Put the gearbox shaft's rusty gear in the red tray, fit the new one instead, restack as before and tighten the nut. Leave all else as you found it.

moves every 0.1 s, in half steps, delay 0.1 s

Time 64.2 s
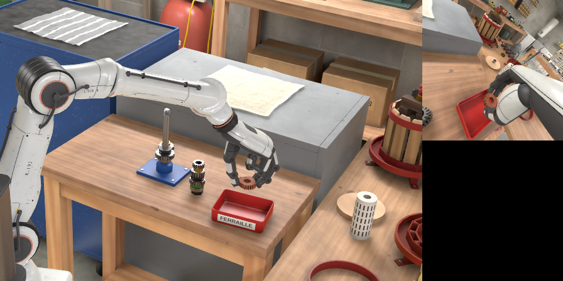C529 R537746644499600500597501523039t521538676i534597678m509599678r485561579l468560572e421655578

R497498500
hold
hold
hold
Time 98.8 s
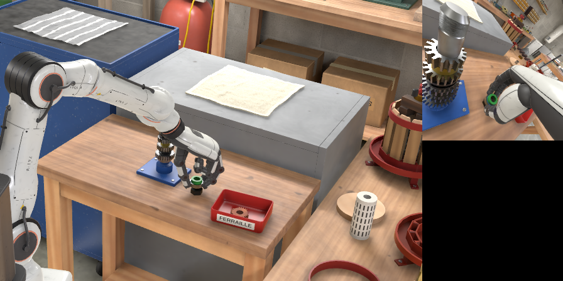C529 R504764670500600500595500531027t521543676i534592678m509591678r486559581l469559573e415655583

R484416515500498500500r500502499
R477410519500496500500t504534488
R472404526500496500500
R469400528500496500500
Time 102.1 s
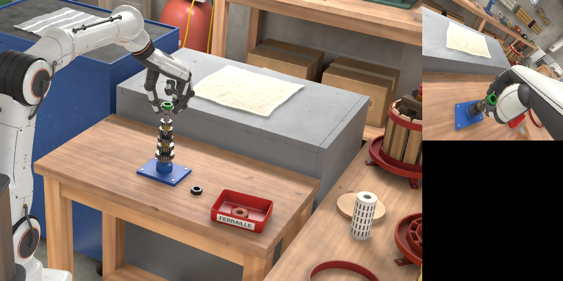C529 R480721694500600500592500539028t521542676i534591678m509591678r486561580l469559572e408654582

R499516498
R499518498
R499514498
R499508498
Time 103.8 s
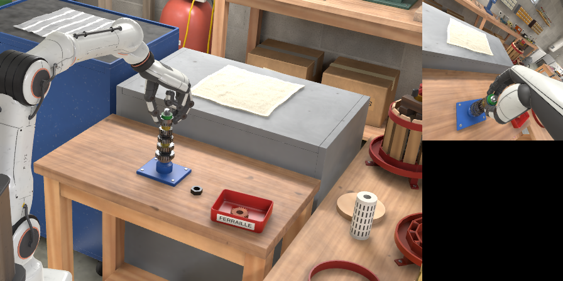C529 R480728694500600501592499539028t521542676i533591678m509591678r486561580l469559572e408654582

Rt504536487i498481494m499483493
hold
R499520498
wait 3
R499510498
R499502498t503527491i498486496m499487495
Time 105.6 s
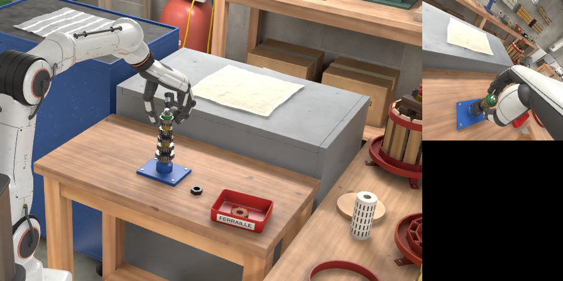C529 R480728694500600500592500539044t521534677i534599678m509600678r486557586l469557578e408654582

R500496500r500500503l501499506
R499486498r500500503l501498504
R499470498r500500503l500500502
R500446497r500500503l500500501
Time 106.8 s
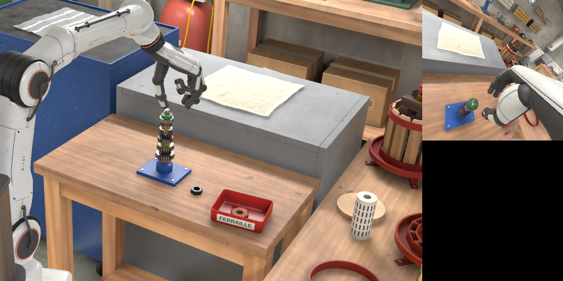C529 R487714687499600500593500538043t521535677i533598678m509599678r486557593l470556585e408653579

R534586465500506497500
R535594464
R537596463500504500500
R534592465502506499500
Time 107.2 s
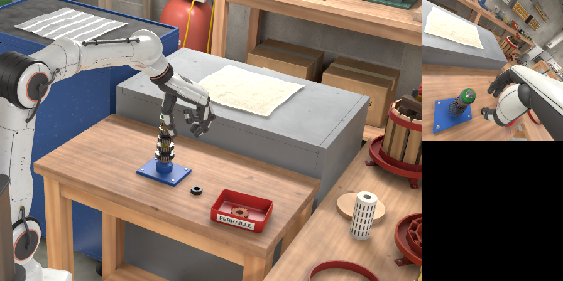C529 R495734680500600500594500535042t521535677i533598678m509599678r486557593l470556585e408653578

R534592465500506497500
R532584466
R527576470
R519554479500504497500
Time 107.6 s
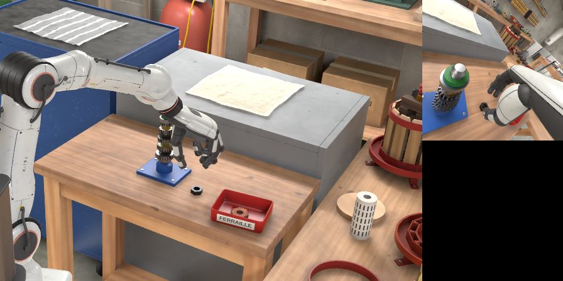C529 R502753672500600500595500533042t521535677i533598678m509599678r486557594l470556585e411654580

R512532486
R505512494
R500504497500500500500
hold
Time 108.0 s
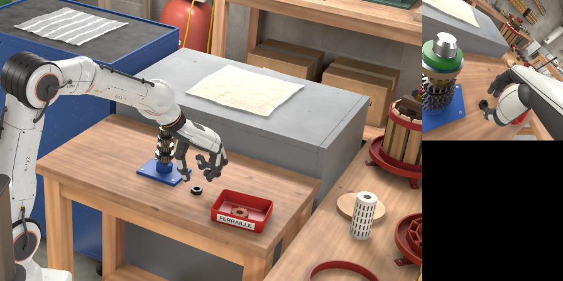C529 R505760670501600500595499531042t521535677i533598678m509599678r486557594l470556585e413654581

hold
hold
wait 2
R499502498500490500500
R499506498500478500500
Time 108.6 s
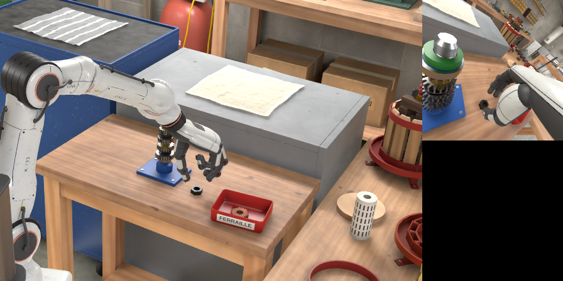C529 R505760670501600500595499532042t521535677i533598678m509599678r486557594l470556585e413654581

R499508496500470500500
R499510496500466500500
R498512497500466500500
R498514497502468499500
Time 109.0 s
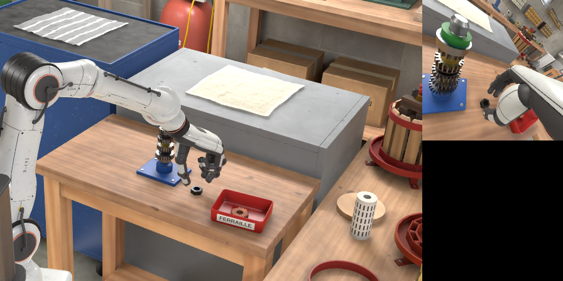C529 R504762670501600500585499553042t521535677i533598678m509599678r486557594l470556585e414654580

R499524498503478500500
R500534497501490502500
R499532498
R499520498502500499500t500503500i500496500m500497500
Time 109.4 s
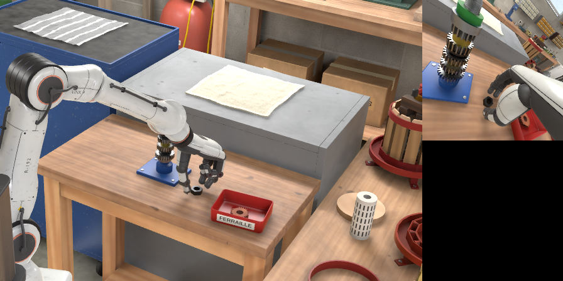C529 R504768669500600500576500564042t521535677i533598678m509599678r486557594l470556585e416655580

R499510498502500499500t500508500i500490500m500492500
Rt500512500i500487500m500488500
Rt500512500i500493500m500489500
Rt500506500i500495500m500495500
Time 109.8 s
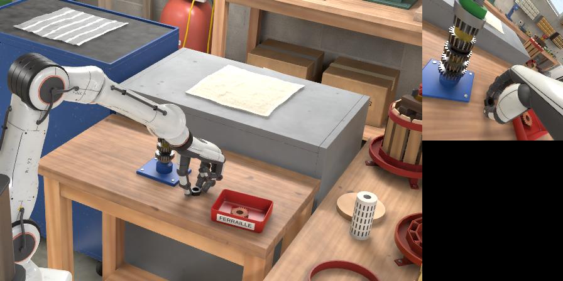C529 R504770669501600501576499565027t521540677i534588679m509589678r486557594l470556585e417655581

Rt501504498i500496499m500499499
Rt501511496i499493497m500497497r500500497l501500497
Rt502518495i498491497m500493497r500500496l501501496
Rt502520495m500493497r500500496
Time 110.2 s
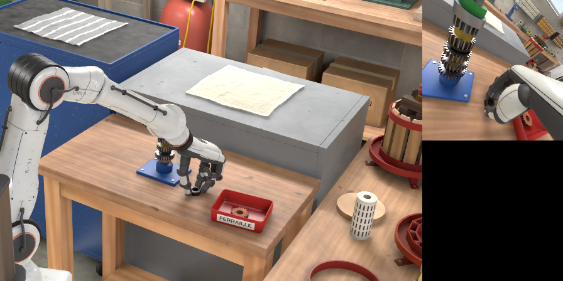C529 R504770669501600500576499564025t521541677i534586678m509588677r486557592l470556583e417655581

Rt502519495r500500496l501501496
Ri499491497r500500496
Rr500501496l501501497
Rr499501496l500501497
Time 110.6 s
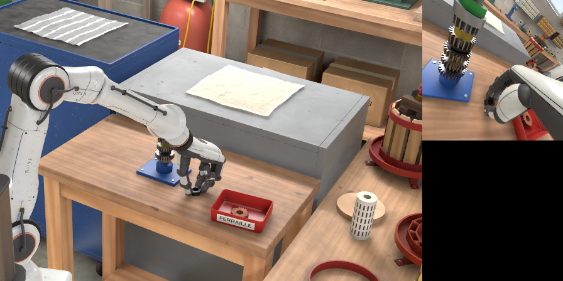C529 R504770669501600501576499564023t521542676i534586678m509587677r486557587l470557578e417655581

hold
Rr499501496l500501497
hold
R500492500i498491497r500501497l500501497
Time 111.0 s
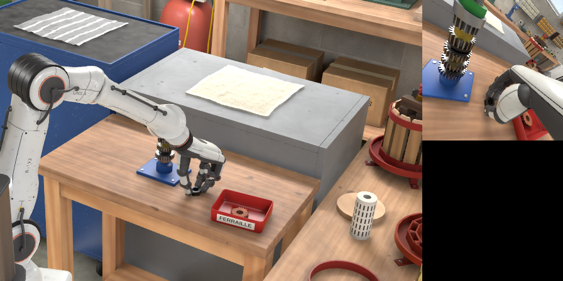C529 R504770669501600501576499564023t521542676i534586678m509587677r486558582l469558575e417655581

R500478500
R497448502r500502498
R492424506500498500500
R485408514500496500500
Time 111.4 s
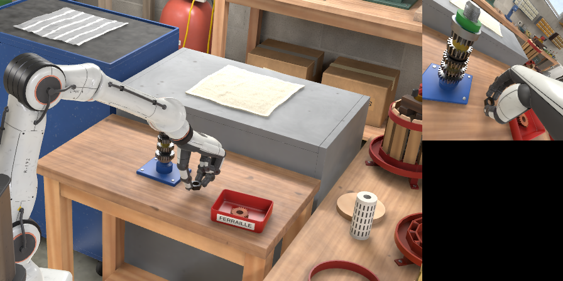C529 R504763670501600501576499564023t521542676i534586678m509588677r486560580l469559573e415654579

R475406521500496500500
R470404527500494500500
R471402529500494500500
R471400529498494501500
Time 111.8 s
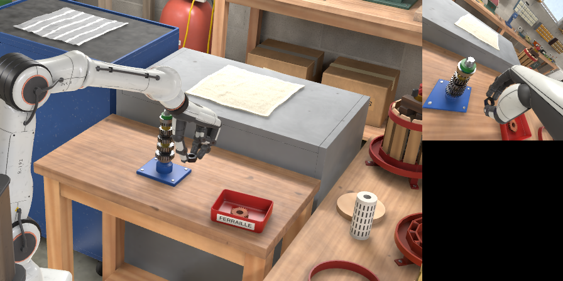C529 R499743675501600501574498567023t521542676i534586678m509588677r486560580l469559572e409653575

R470404527498494501500
R471404529501492502500
R470404530501492502500
R468420531
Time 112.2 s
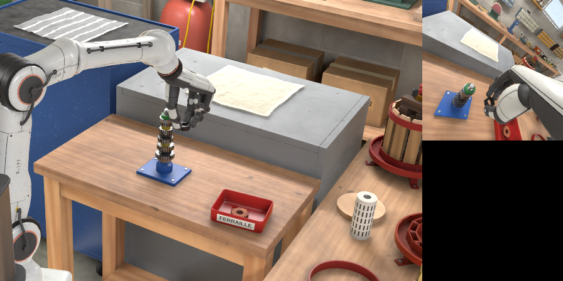C529 R493722681501600501571498571023t521542676i534586678m509588677r486560580l469559572e407652573

R463442535500494500500
R458468541500494500500
R456488545501494502500
R466502535
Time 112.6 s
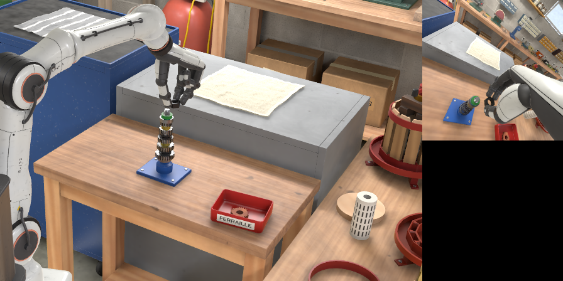C529 R485711690502600501568499573023t521542676i534586678m509588677r486560580l469559572e407652575

R478506521
R489504508
hold
hold
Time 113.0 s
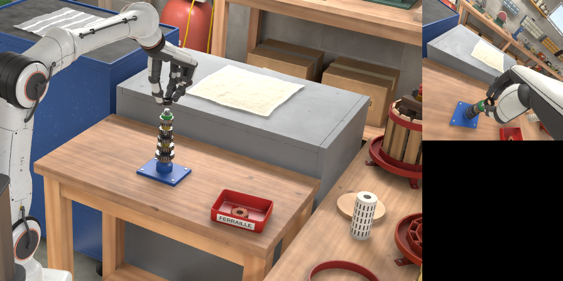C529 R480712694501600501567499574023t521542676i534586678m509588677r486560580l469559572e407653577

hold
hold
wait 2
R500506500
R498516501
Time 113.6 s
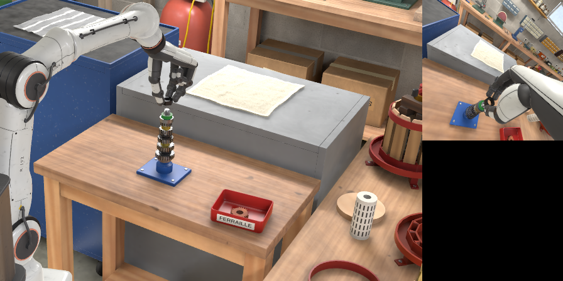C529 R481712694501600501567499574023t521542676i534586678m509588677r486560580l469559572e407653577

R498520501
R500520500
R500518500
R500514500
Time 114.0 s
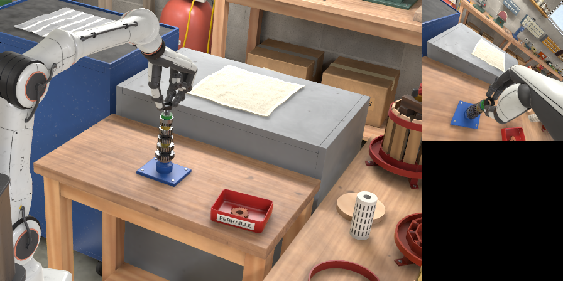C529 R481717695501600501567499574023t521542676i534586678m509588677r486560580l469559572e407653577

R499512498
R499510498
R499506498
hold
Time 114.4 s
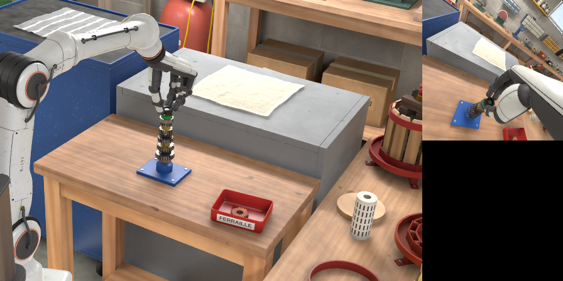C529 R481720695501600501567499574023t521542676i534586678m509588677r486560580l469559572e407653577

hold
R499500498498524501500
R497500500498550501500
R497500500500560500500
R497500500499568498500
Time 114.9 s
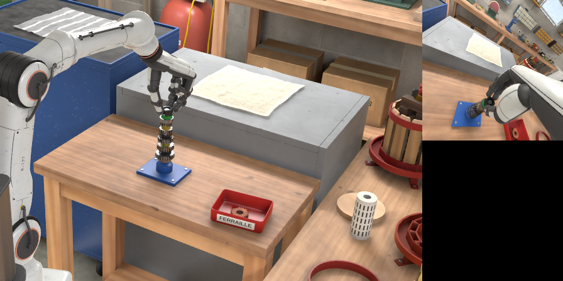C529 R481720695500600501579499561023t520542676i534586678m509588677r486560580l469559572e407653579

R497500500499580498500
R497500500499582498500
R497500500498554501500
R497500500498520501500
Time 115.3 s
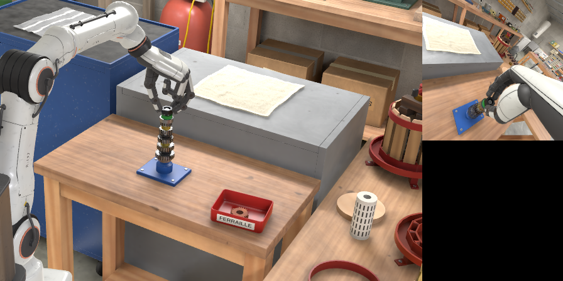C529 R481720694502600501600498509023t520543676i534586678m509588677r486560580l469559572e409656589

R497498500
hold
R497500500t503513497i499492498m500493498
Rt501504499i500497499m500498499
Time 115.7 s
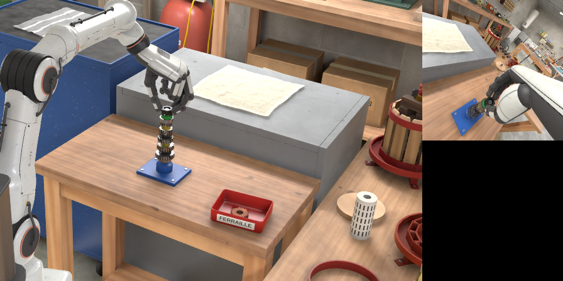C529 R481720694501600501600499501024t520543676i534587678m509589678r486560580l469559572e410657592

Rt500499500i500501500m500501500
Rt500499500i499501500m500501500
Rt500498500i499502500m500502500
Rt500498500i500502500m500502500
Rt500497500i500503500m500503500
Rt500499500
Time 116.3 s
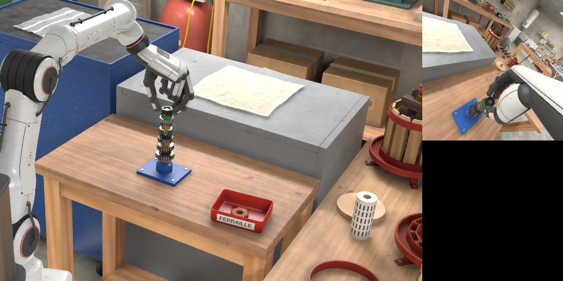C529 R481720695501600500600499501030t520540676i534590679m509592678r486560580l469559572e410657592

hold
Ri500503500r500499502l501498503
R504500502500498503500t501498500i500504499m500502500r500499505l500499505
R524506519498492514500t501493500i500509499m500507500r500496507l501496506
R548516534497486527500t501491500i500509500m500509500r500498508l501498507
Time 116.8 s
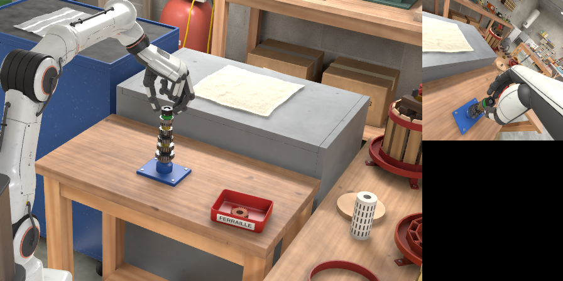C529 R481720695500600500600500501034t520539676i534594678m509594678r486559582l469558575e410657592

R564518530498482531500t501493500r500500506l501499506
R567514510498482531500t501497500r500501505
R556510486497482530500r500500503l500500503
R542510466497480527500t496502500r500500503
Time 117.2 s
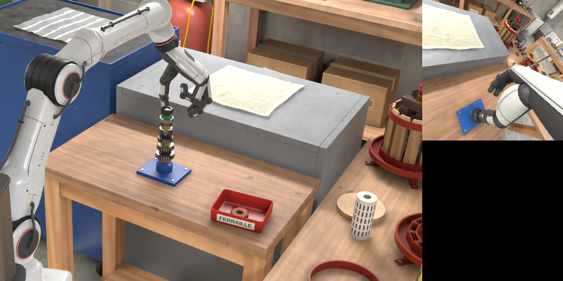C529 R491723701479598496597521513054t525527677i534603678m509603678r486558591l470556583e422664604

R510504456500480517500t491500500r500499502
R479500458502480506500t491497500
R453496477502480499500t494494501l501500500
R446496500500482497500t498494501
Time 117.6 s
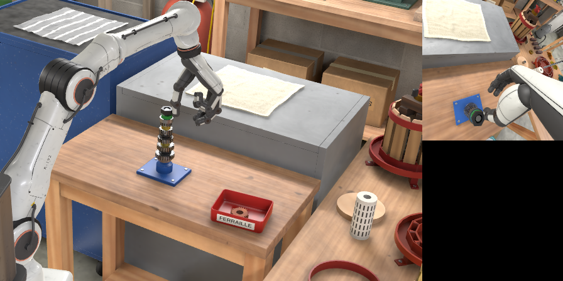C529 R494725693467594491590535525048t520533676i534603678m509603678r486557594l469555584e426665602

R452498526500482500500
R465498543500482500500t504497500
R489500553500482500500t506500500
R514498552500482500500t507505500
